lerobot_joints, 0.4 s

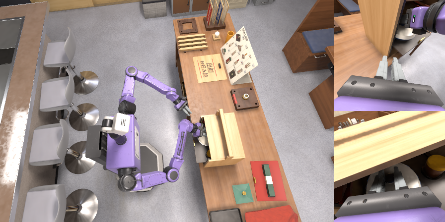R joints 64 -3 109 77 -41 113 41, 637 59 178, 87 -22 -45, -25 -97 -1, 26. L joints 127 89 42 125 96 28 -29, 511 240 160, 60 -60 -53, -71 -70 0, 16. Torso joints 695. Base. Camera 349 -366 1602, 0 41 -91, 100 -8 -4
{"right_j1.pos": 64.3, "right_j2.pos": -2.9, "right_j3.pos": 109.2, "right_j4.pos": 77.5, "right_j5.pos": -40.7, "right_j6.pos": 113.2, "right_j7.pos": 40.6, "right_grip.pos": 28, "left_j1.pos": 127.5, "left_j2.pos": 89.1, "left_j3.pos": 41.6, "left_j4.pos": 125.1, "left_j5.pos": 95.8, "left_j6.pos": 28.1, "left_j7.pos": -29.2, "left_grip.pos": 17, "t1.pos": 695.1, "forward.pos": 0.0, "left.pos": 0.0, "turn_left.pos": 0.0}

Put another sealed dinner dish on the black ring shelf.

{"right_j1.pos": 64.3, "right_j2.pos": -3.1, "right_j3.pos": 108.9, "right_j4.pos": 77.1, "right_j5.pos": -41.0, "right_j6.pos": 113.5, "right_j7.pos": 40.9, "right_grip.pos": 49, "left_j1.pos": 127.5, "left_j2.pos": 89.1, "left_j3.pos": 41.6, "left_j4.pos": 125.1, "left_j5.pos": 95.8, "left_j6.pos": 28.1, "left_j7.pos": -29.2, "left_grip.pos": 17, "t1.pos": 695.0, "forward.pos": 0.0, "left.pos": 0.0, "turn_left.pos": 0.0}
